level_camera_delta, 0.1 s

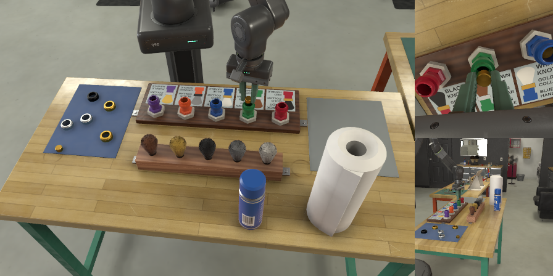R 71 696 718, 0 100 0, -94 0 34, 18. Camera 1566, -5 77 64, 100 6 0

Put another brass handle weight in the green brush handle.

R502508500500500500495
